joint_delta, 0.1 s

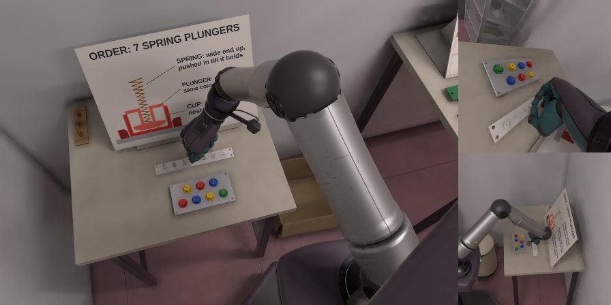R joints -32 52 -9 87 -127 -60 38, 451 319 33, 9 8 -99, -65 76 0, 0, tips 17 37 107, 19 51 108, 7 43 71, -10 40 63, -21 40 56. Torso joints 646. Base. Camera -7 271 898, 47 -3 -88, -10 -100 -2

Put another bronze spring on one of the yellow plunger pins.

R475453498568502530500500t500502499i500498499m500500500r500500501l500500500 B500500500
